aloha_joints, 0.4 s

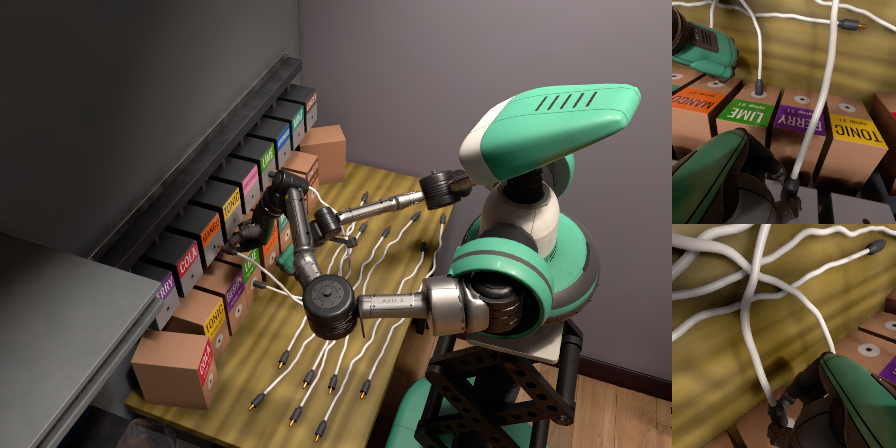R joints 47 18 -57 84 23 -65 -64, 592 -44 60, 70 -40 -59, 0 83 -56, 5, tips 15 33 124, 16 59 125, 7 46 62, -10 43 56, -23 42 51. L joints 87 26 -79 85 46 -90 -72, 633 146 270, 71 62 -33, 4 43 90, 4, tips 17 -34 124, 15 -61 126, 7 -45 62, -11 -44 56, -22 -42 51. Torso joints 275. Base. Camera 45 981 1264, 27 -68 -68, -93 -36 0
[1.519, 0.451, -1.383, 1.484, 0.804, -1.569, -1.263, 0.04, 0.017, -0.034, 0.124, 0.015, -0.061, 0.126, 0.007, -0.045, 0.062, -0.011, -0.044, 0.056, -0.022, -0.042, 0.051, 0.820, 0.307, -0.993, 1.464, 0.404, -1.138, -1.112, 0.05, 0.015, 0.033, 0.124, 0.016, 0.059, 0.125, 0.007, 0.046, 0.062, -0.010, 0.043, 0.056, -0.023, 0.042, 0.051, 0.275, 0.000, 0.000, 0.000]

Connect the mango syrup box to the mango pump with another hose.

[1.512, 0.441, -1.383, 1.443, 0.801, -1.543, -1.280, 0.00, 0.017, -0.053, 0.117, 0.019, -0.039, 0.117, 0.006, -0.045, 0.062, -0.011, -0.044, 0.056, -0.022, -0.042, 0.051, 0.832, 0.290, -0.993, 1.413, 0.412, -1.110, -1.129, 0.00, 0.016, 0.051, 0.118, 0.019, 0.041, 0.118, 0.007, 0.046, 0.062, -0.011, 0.043, 0.056, -0.022, 0.041, 0.051, 0.276, 0.000, 0.000, 0.000]
